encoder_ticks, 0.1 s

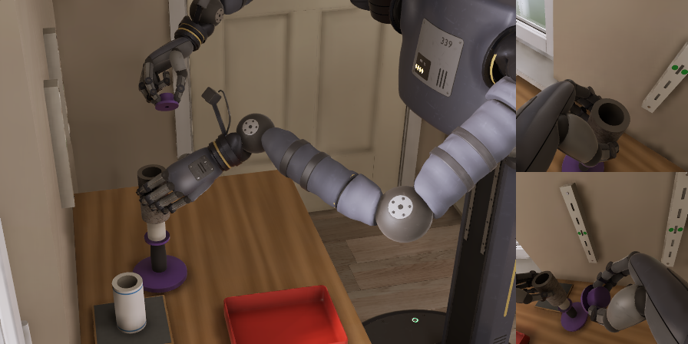R joints 74 81 -81 111 82 -27 65, 561 -290 303, 21 72 -67, 96 -28 1, 24, tips 15 27 124, 24 65 126, 6 67 125, -10 42 58, -22 41 52. L joints 53 5 -65 83 1 -65 122, 657 -115 218, 43 -65 -63, -84 -54 -1, 48, tips 15 -15 124, 21 -78 126, 4 -79 125, -12 -74 122, -27 -75 109. Torso joints 708. Base. Camera 1058 1142 1067, -37 -76 -53, -90 44 0
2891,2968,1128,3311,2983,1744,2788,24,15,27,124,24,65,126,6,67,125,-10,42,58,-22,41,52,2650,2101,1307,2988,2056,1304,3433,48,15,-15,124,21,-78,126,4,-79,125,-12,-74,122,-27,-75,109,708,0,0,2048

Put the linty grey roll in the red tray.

2891,2969,1128,3312,2983,1743,2788,9,16,34,123,23,61,124,6,63,124,-10,43,56,-21,42,51,2691,2101,1326,3022,2101,1251,3407,33,16,-26,123,21,-70,125,4,-75,124,-12,-73,122,-27,-75,109,707,0,0,2048
